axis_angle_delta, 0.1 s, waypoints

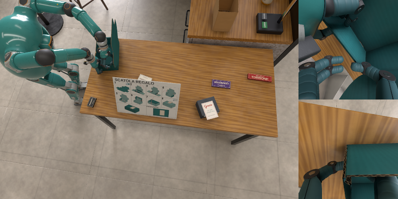R 505 -158 22, 19 -2 -98, 1 100 -1, 4, tips 0 -11 128, 12 11 130, -12 10 131. L 586 -176 88, 4 -44 -90, 64 70 -32, 15, tips 0 14 125, 12 -18 131, -12 -18 131. Base. Camera 943 -912 1364, -6 34 -94, 100 -5 -8

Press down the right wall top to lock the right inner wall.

right position: 0.1 0.0 0.1; rotation: 0.26 -0.96 0.12 0.2; gripper: 0.0; thumb: 0.0 0.2 0.0; index: 0.0 -0.3 -0.2; middle: 0.0 -0.5 -0.3
left position: -0.4 0.0 -1.6; rotation: -0.06 0.98 -0.20 1.1; gripper: 3.5; thumb: 0.0 2.1 1.4; index: 0.0 0.0 0.0; middle: 0.0 0.0 0.0
base: 0.0 0.0 0.0
